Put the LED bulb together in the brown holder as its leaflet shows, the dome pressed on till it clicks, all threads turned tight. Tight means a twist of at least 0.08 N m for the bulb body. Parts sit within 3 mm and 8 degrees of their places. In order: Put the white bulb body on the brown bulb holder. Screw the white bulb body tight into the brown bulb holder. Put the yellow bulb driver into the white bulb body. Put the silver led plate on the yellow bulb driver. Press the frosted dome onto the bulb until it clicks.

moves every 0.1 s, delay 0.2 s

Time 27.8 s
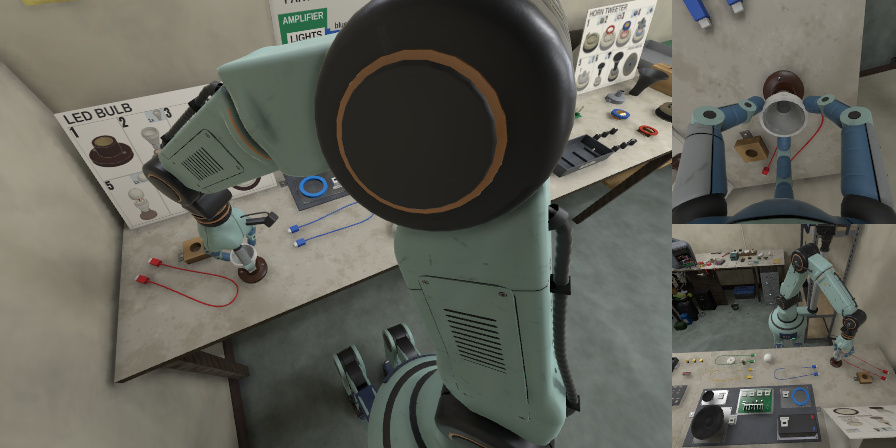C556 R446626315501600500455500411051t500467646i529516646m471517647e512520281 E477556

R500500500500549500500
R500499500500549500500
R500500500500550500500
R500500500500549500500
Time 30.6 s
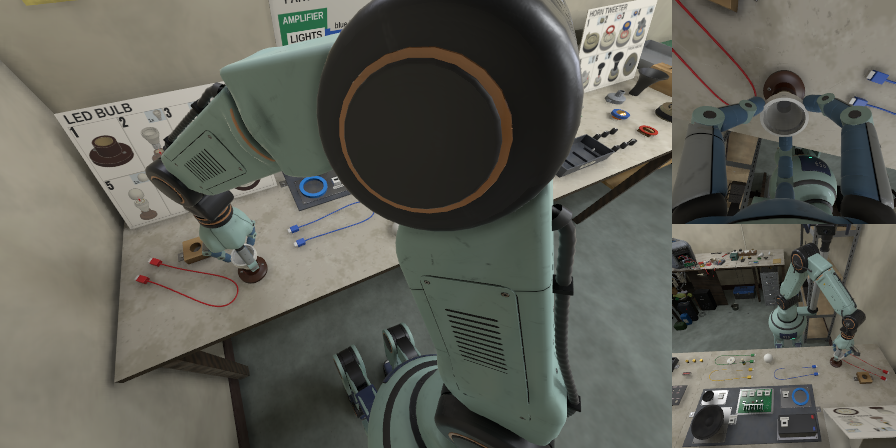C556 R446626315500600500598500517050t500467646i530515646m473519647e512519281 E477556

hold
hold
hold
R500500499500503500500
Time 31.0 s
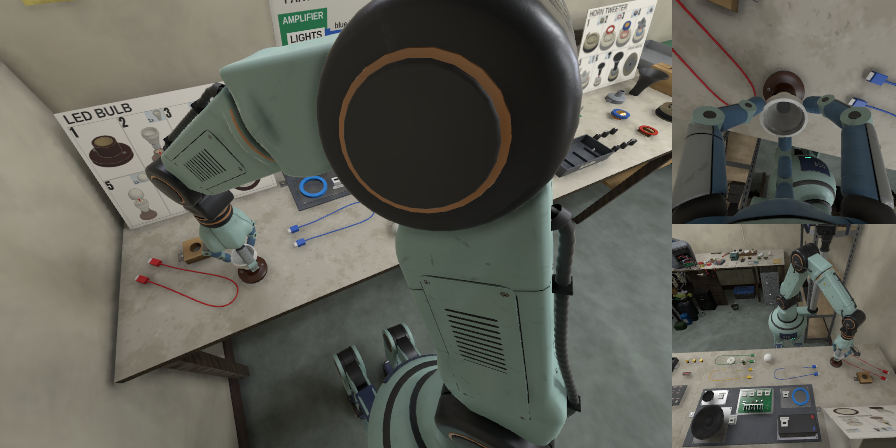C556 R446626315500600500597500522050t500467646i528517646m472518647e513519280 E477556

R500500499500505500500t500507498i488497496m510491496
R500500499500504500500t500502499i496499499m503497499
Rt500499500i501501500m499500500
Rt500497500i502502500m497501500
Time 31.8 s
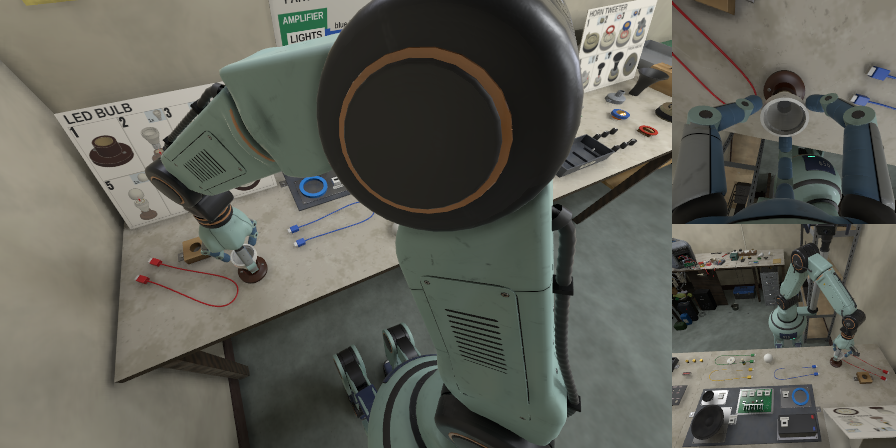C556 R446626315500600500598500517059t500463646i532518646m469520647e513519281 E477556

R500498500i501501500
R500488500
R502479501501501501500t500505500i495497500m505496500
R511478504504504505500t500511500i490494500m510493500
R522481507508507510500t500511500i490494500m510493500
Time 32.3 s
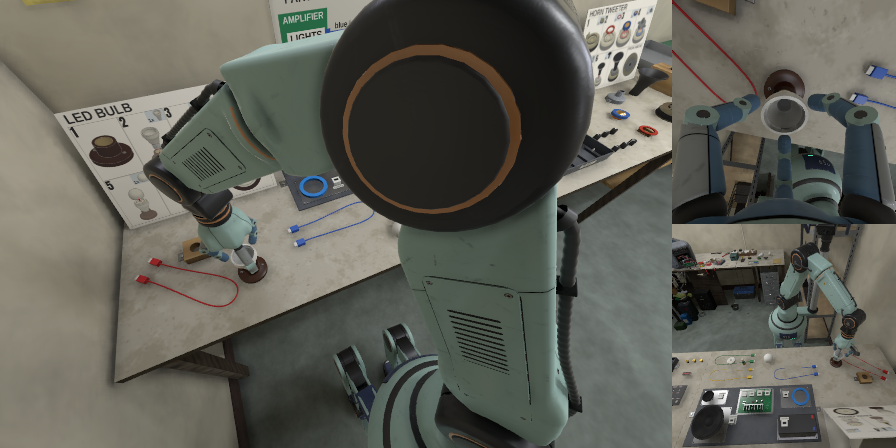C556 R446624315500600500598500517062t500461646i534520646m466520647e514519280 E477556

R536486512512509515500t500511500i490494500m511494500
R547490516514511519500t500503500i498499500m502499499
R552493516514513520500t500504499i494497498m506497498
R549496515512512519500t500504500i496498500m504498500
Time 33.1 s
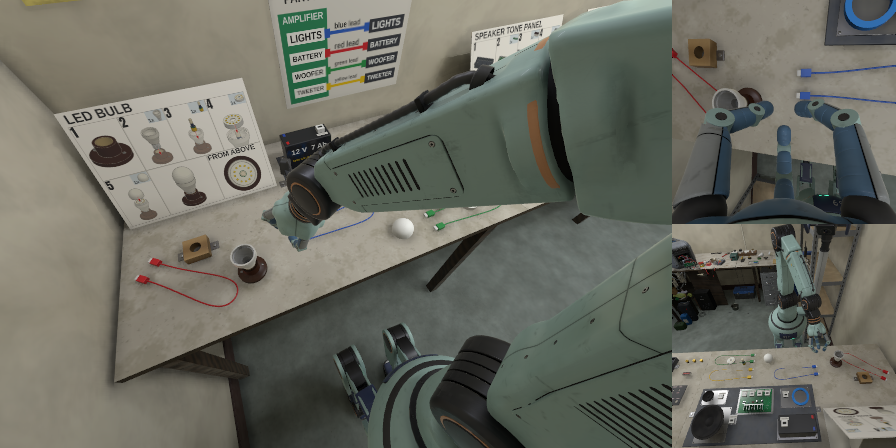C556 R474613326463587533592540497028t500478646i519511646m481511647e548506259 E477556

R518500506502504506500t500501500i499500500m501500500
R519500507502504505500t500499501i502501501m498501501
R520500508502504505500i504502502
R520501508501504506500
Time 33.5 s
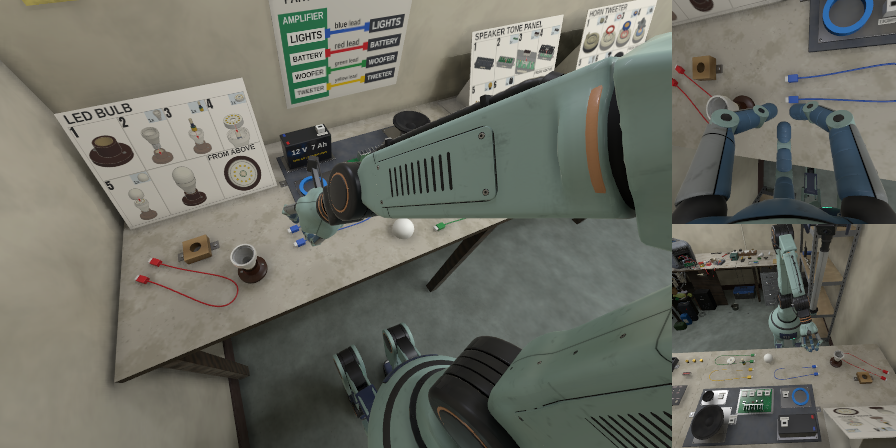C556 R482613329457582538587549493016t500483645i513508644m487507645e550506253 E477556

R520501508501504506500
R519500508502504505500
R522500509501505506500
R533500514499507508500
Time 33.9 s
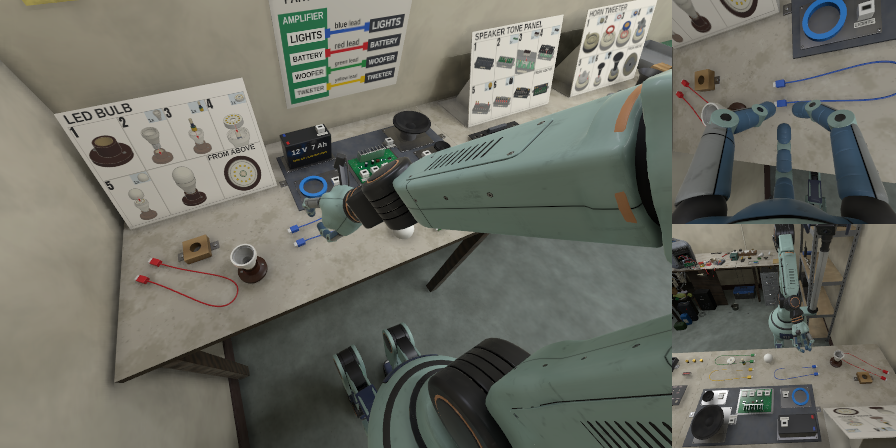C556 R491613332452577543582557489023t500480647i517510646m483510646e550505249 E477556

R544501518498508509500
R549501519496509508500
R550502519493510506500
R549502520490510503500
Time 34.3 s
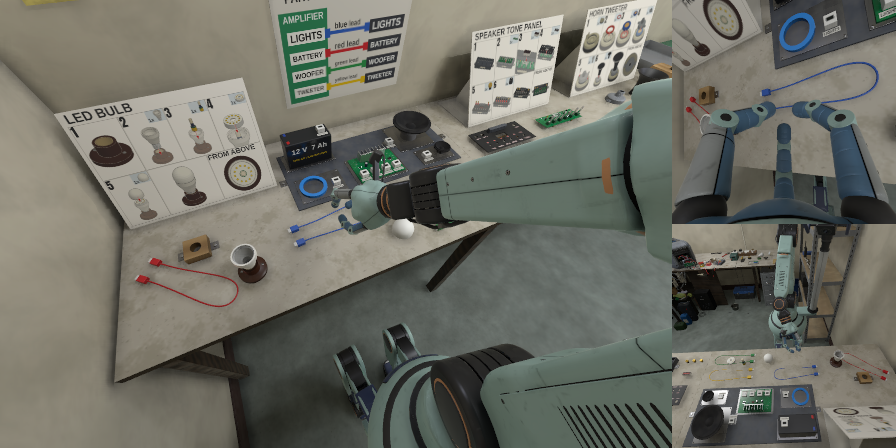C556 R505613339448571547573566481023t500480647i517510646m483510646e544506249 E477556

R550503521488510500500
R550504521486511497500
R550504521484511494500
R549504521483511491500
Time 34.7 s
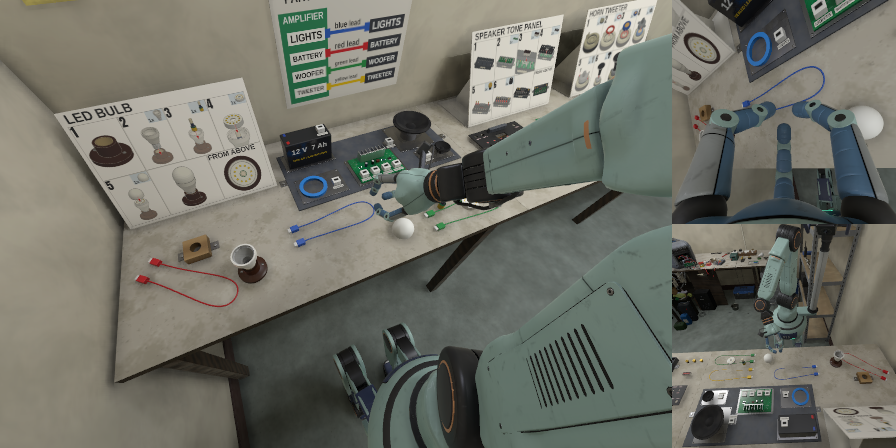C556 R527614347450574544565566462023t500480647i517510646m483510646e541507259 E477556

R549505522482512489500
R548507522481512487500
R548508523480512485500
R545510522481513483500
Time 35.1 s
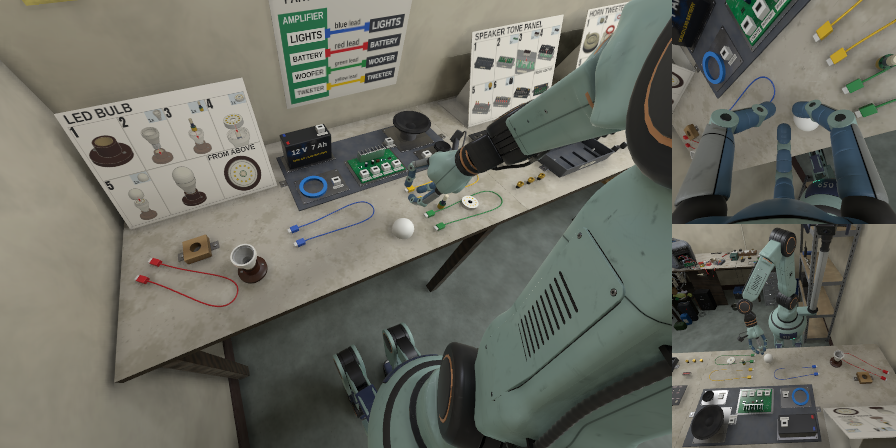C556 R550616356465589531562546437023t500480647i517510646m483510646e544509272 E477556

R541513520483512482500
R528514515488509486500
R515513510492506490500
R505507505496502494500
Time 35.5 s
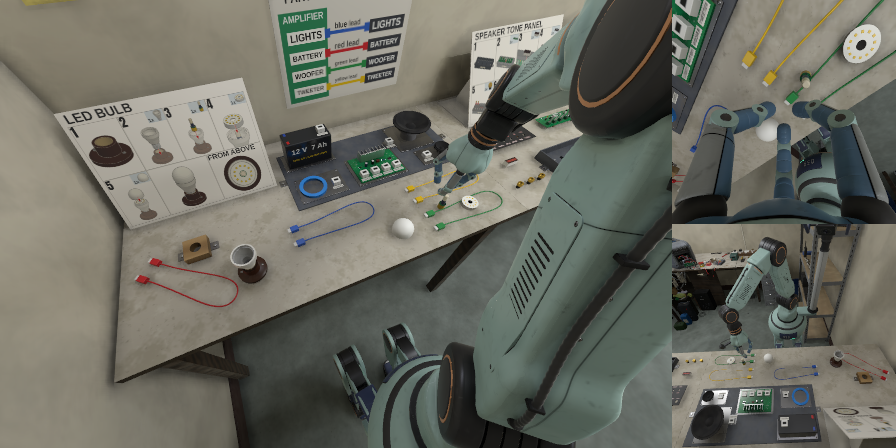C556 R571621364490599507555511417023t500480647i517510646m483510646e550515289 E477556

hold
R500500500
hold
R500502501
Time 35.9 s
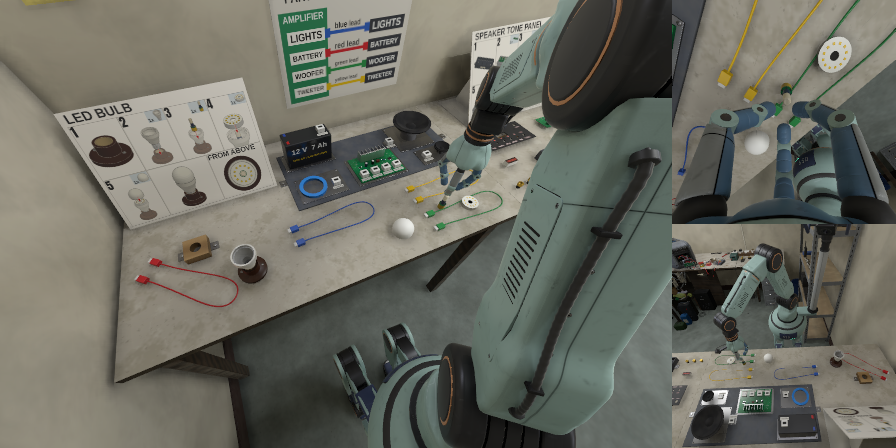C556 R575624366499600500551500414023t500480647i517510646m483510646e551518295 E477556

R502510501
R503517500
R503516500500501499500
R501513500
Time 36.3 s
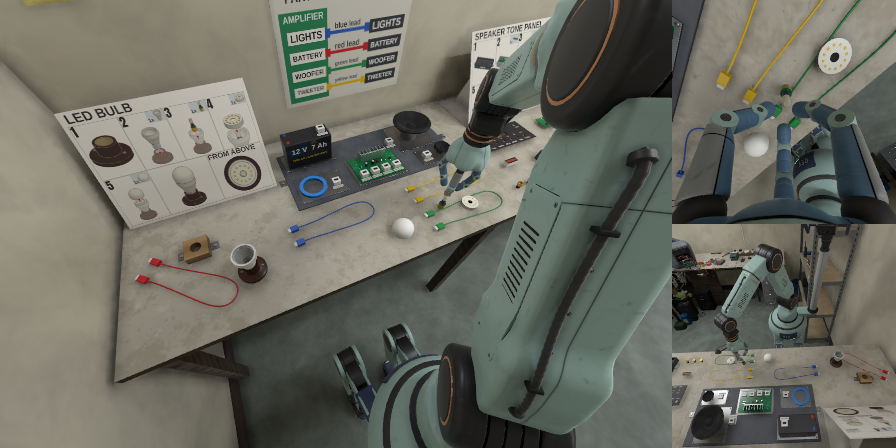C556 R576626366500600500551500414023t500480647i517510646m483510646e552519296 E477556

R500511500
R500508500
hold
hold
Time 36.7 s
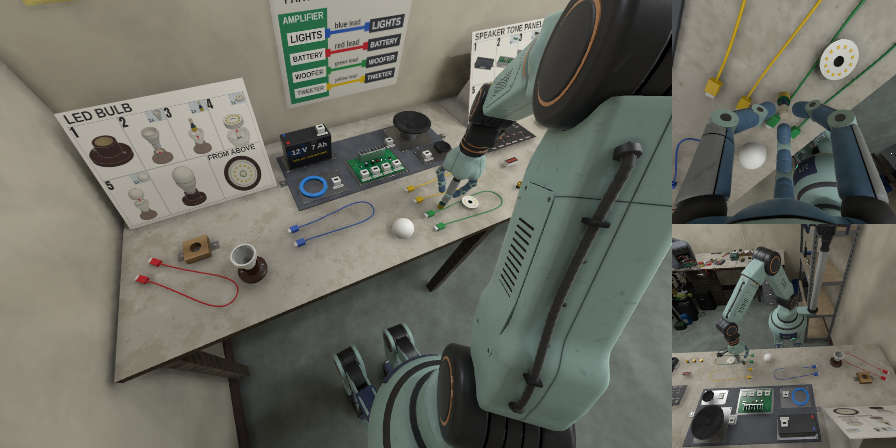C556 R577632366501600500550500414023t500480647i517510646m483510646e552520299 E477556

Rt500506500i496498500m504498500
R500500500
Rt500506500i496498500m504498500
Rt500506500i496498500m504497500
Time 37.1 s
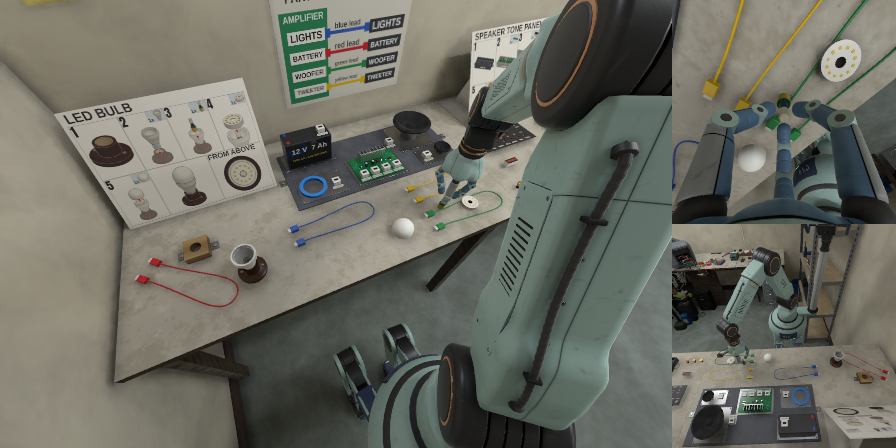C556 R577633366501600500550500414022t500481647i517510646m484509647e552521299 E477556

Rt500506500i496498500m504497500
Rt500506500i496498500m504497500
Rt500502499i499499500m501499499
Rt500505497i495497497m506497496
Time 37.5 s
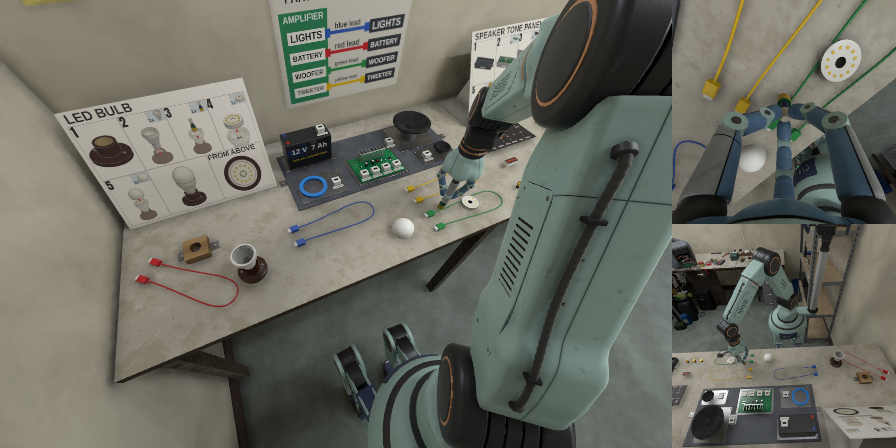C556 R577633366501600500550500414010t500489647i512507647m488507647e552521299 E477556

Rt500508495i491494494m510494494
Rt500510495i489493493m512492493
Rt500506497i493496496m508494496
hold
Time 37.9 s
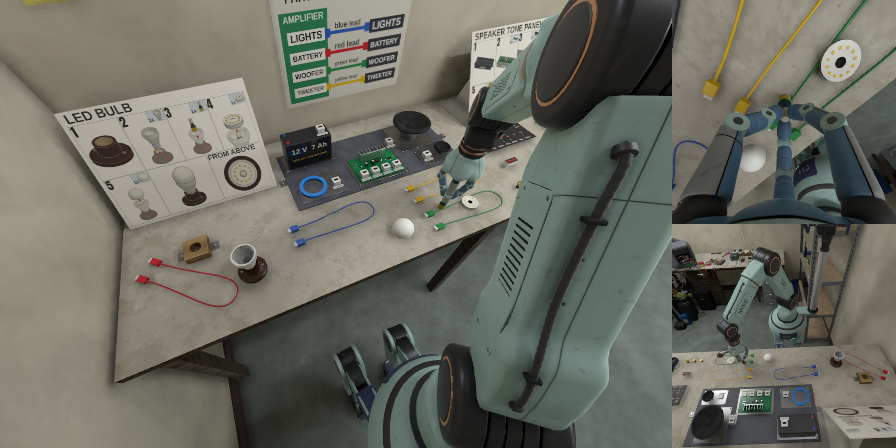C556 R577633366501600500550500414008t500490647i511507646m489507647e552521299 E477556

hold
R500493500
R498486499500499500500
R491482496500496500500
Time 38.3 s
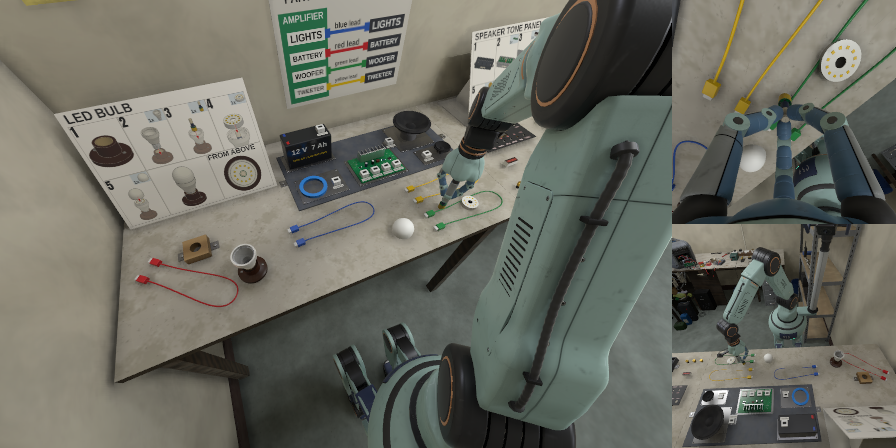C556 R577633366501600500550500414008t500490647i511506646m489507647e552521299 E477556

R481481493500493500500
R468481488500491500500
R458482484500488500500
R454484482500487501500t500507497m509494495
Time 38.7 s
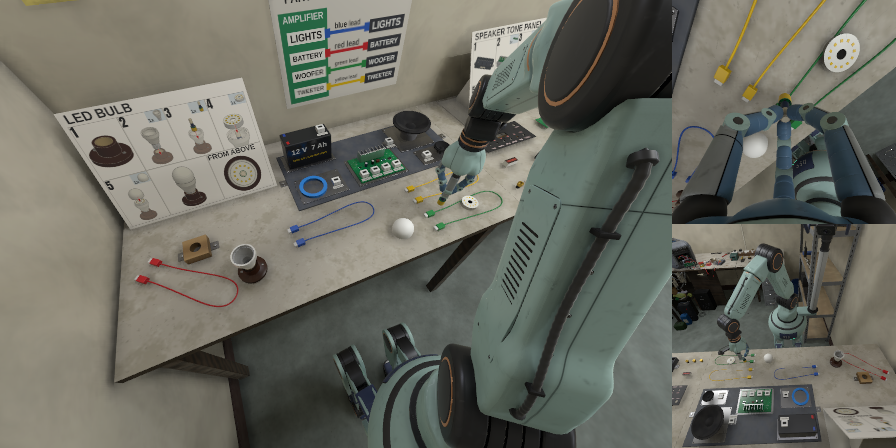C556 R572626364501600500555500417008t500490647i511506646m489507647e550518294 E477556

R451485481499487501500t500508496i491495495m510494494
R452487481499487500500i490495495m511493494
R452488481500487501500t500509495i490494494m512493493
R451489481500487501500
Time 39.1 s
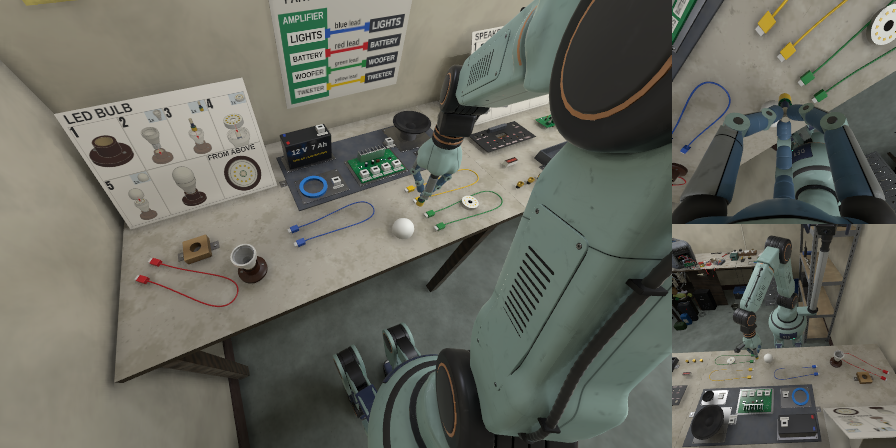C556 R552619357501600500570500429007t500490647i511506646m489506647e543512282 E477556

R450490481499487501500
R450491481499487501500
R451492481499487501500
R450491481499487501500
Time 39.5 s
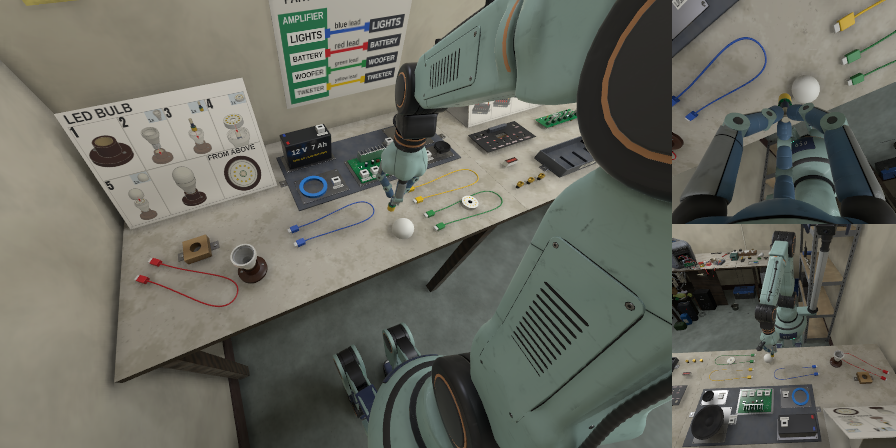C556 R531614348501600501583500444007t500491646i511506646m489507647e541509272 E477556

R450492481499487501500
R450493481500487501500
R450493481500487501500
R450494482499487501500
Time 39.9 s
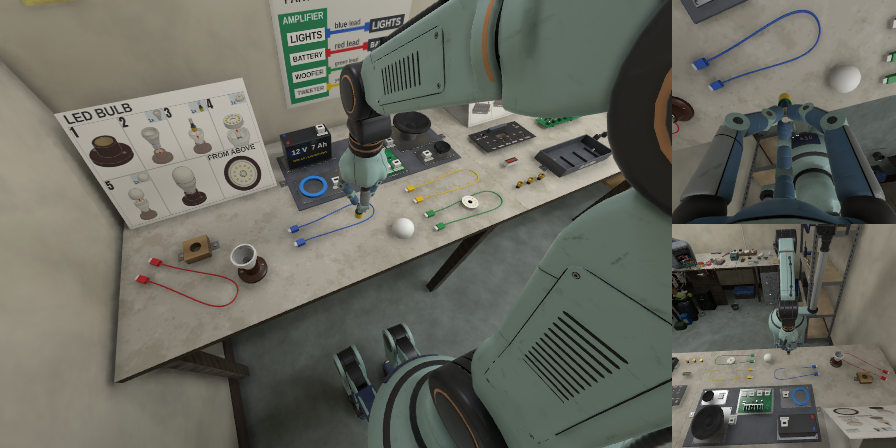C556 R509610340501600500592499461007t500491646i511506646m489507646e540508268 E477556

R449495482499487501500
R450496482499488501500
R449496481499487501500
R449497481500487501500
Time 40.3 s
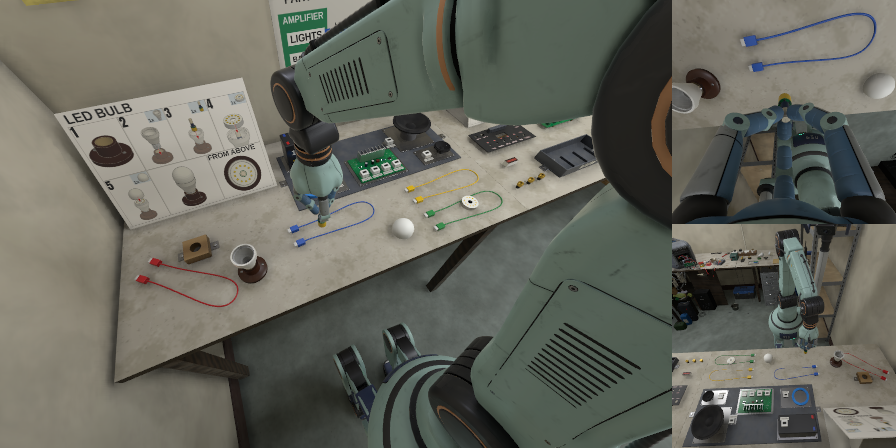C556 R487607331501600501598499481007t500491646i511506646m489507646e537509270 E477556

R449498481500488501500i489495495
R449501481499487501500
R450504482499487501500
R459508485500489501500
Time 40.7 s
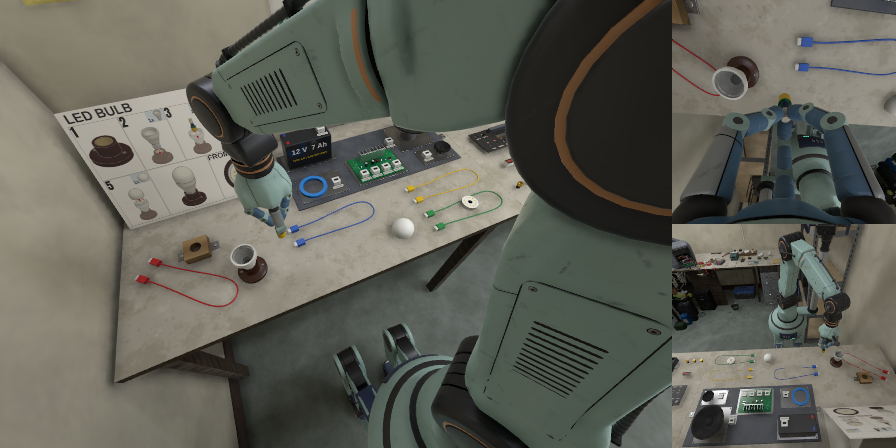C556 R465605322501600501600499500007t500491646i511506646m489507646e530511274 E477556

R470514489500491501500
R484520494
R495524498t500507497i491496495m509493495
R500521500t500506497i492497495m508494495
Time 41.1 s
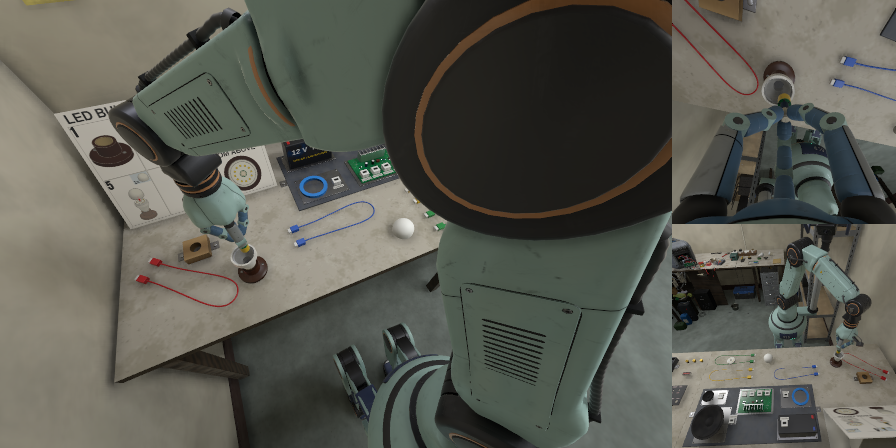C556 R447609316501600501599499517007t500491646i510506646m489507647e519516277 E477556

R500515501i492497496
R500508500t500506497
hold
hold
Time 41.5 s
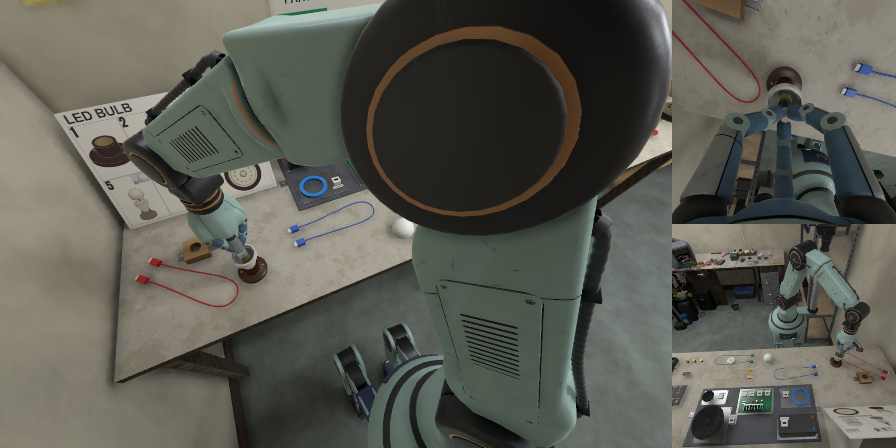C556 R445618315500600500598500518007t500490647i510507646m489506647e515518279 E477556

hold
hold
R500503500
R501505500
R501506500
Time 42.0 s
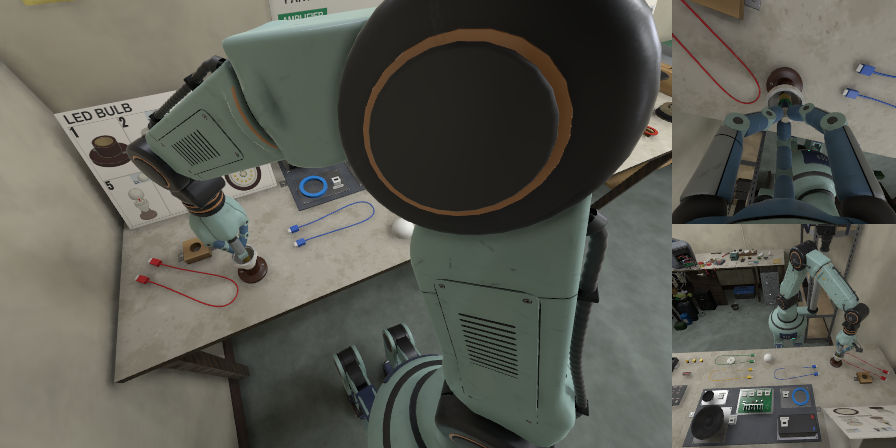C556 R445618315500600501598500518007t500490647i510507646m489506646e515518279 E477556

R500505500
R500505500
R500506500
R500506500
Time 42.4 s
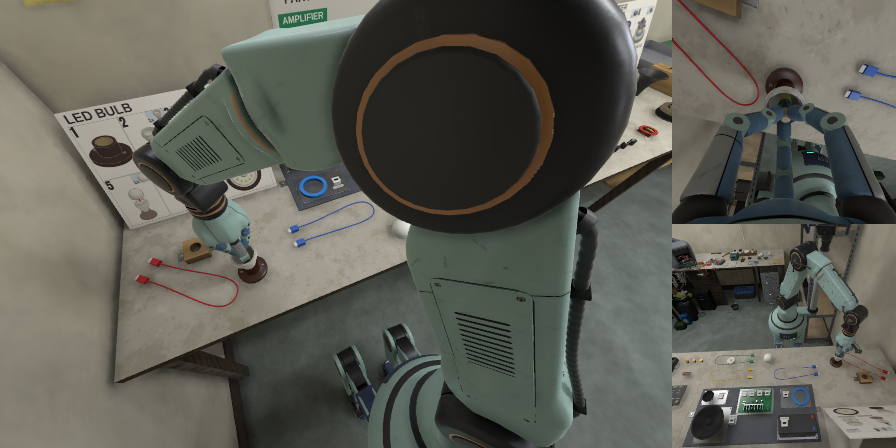C556 R445621315500600500598500518007t500490647i510507646m489506646e514518279 E477556

R500505500
R500505500
R500506500
hold
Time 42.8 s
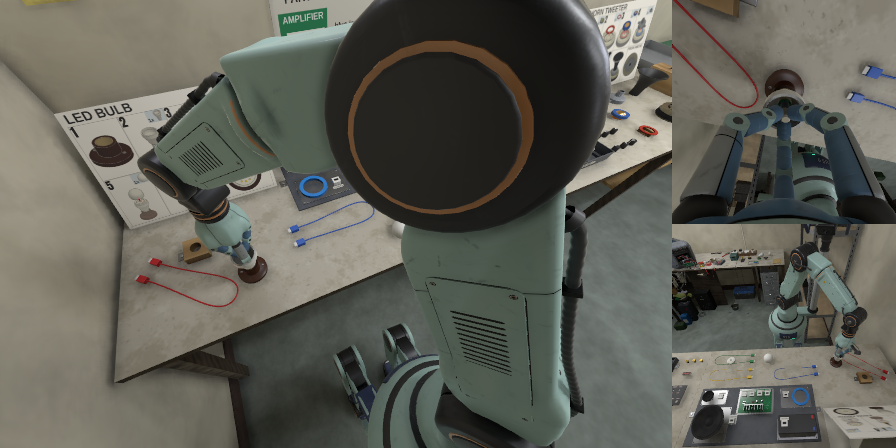C556 R445623315500600500598500518007t500490647i510507646m489506646e514519280 E477556

R500499500t500507497i492495496m510494495
hold
hold
hold
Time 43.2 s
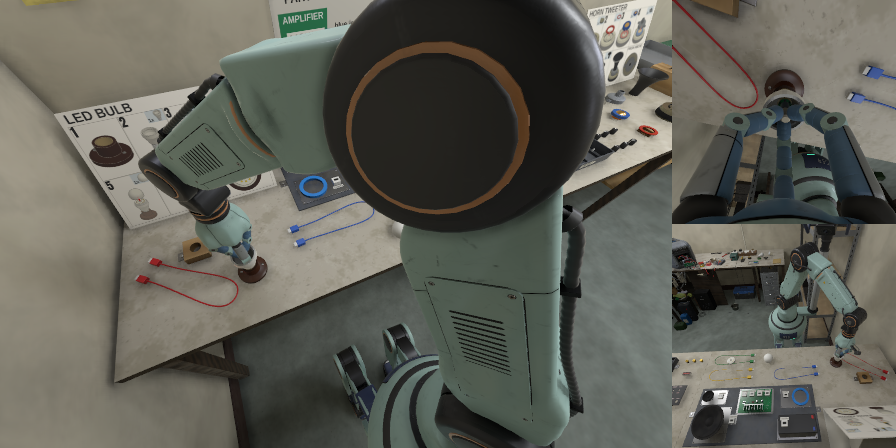C556 R445623315500600501598500518007t500490647i510507646m489506646e513519280 E477556

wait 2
Rt500503499i496498498m505497498
Rt500499500i499500500m501500500
Rt500498500i502501500m498501500
Rt500496500i504502500m496502500
Rt500496500
Rt500496500
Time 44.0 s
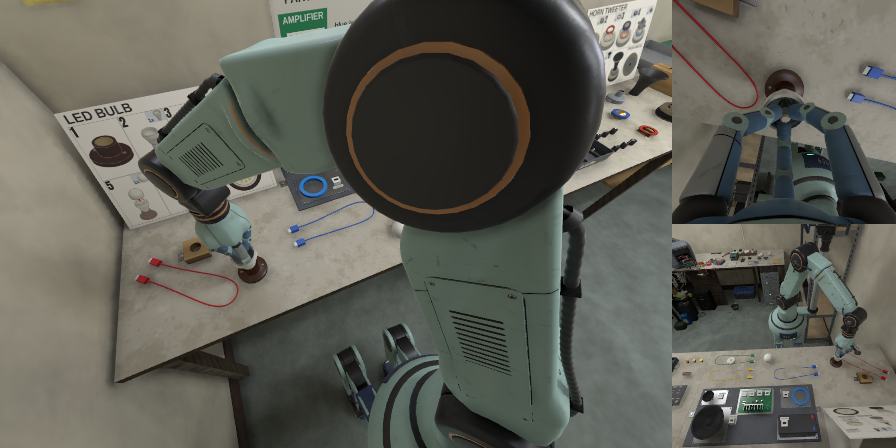C556 R445623315500600500598500518011t500488647i512507646m488507647e513519280 E477556

Rt500497500i501500500m500500499
Rm500500499
R500493500
R500480500t500500499
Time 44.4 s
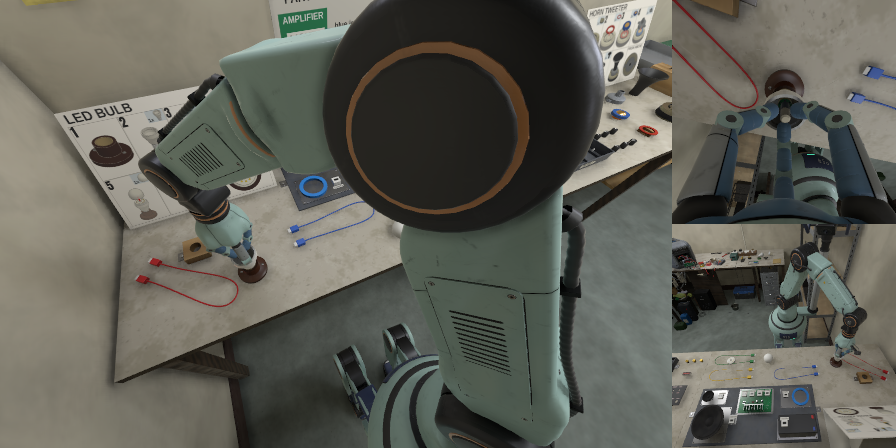C556 R445624315500600500598500518018t500484647i515509646m485508646e513519280 E477556

R506475501502501501500t500488499i510506500m490506500
R516480505505504502500t500479500i518510500m482510501
R529486509508507503500
R541491513512510504500i510506500
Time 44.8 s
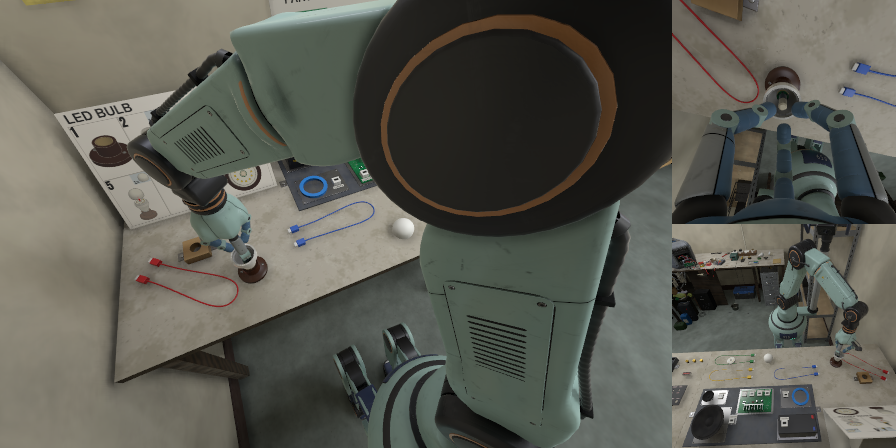C556 R447616316499600503599501516029t500477647i519511646m481511646e517517278 E477556

R549496515513511505500
R552498516513511506500
R550500516512511506500
R550502517511512506500
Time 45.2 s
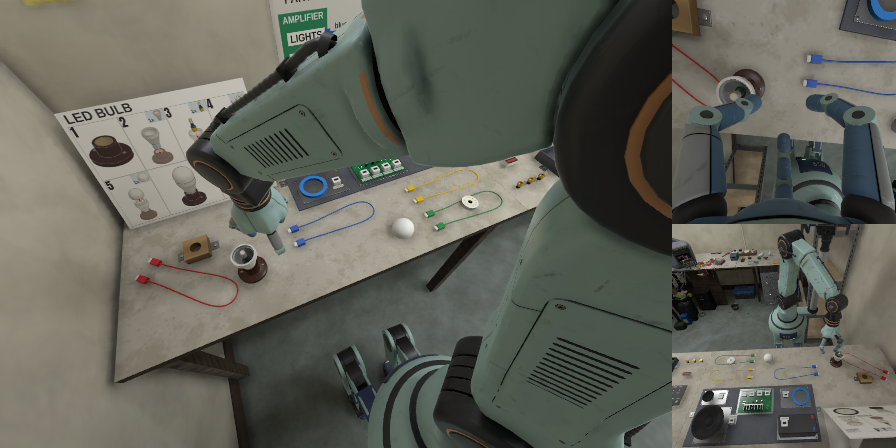C556 R466612322493598520600507502058t500463647i532518647m468518647e533510271 E477556

R552503517510512506500
R552503517509511506500
R551503517508511506500
R550504517506511506500
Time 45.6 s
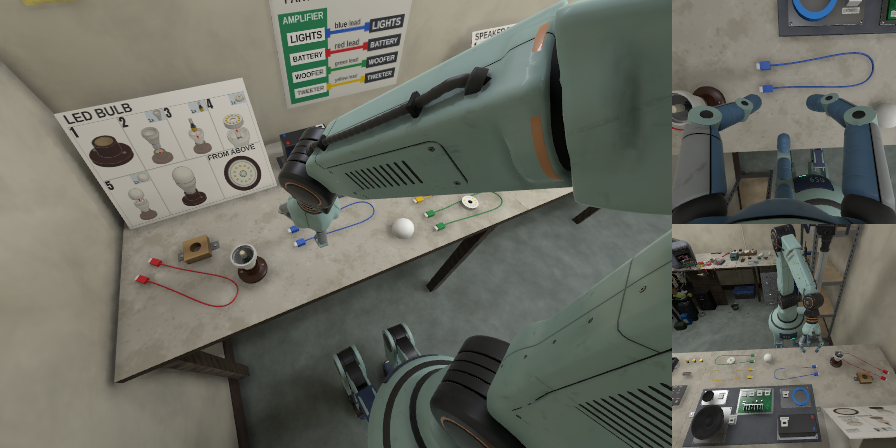C556 R488613330488592537597518487059t500463647i532519647m467518647e547506260 E477556

R550505517504510506500
R551505518502510506500
R550504518501511505500
R549505518500511504500
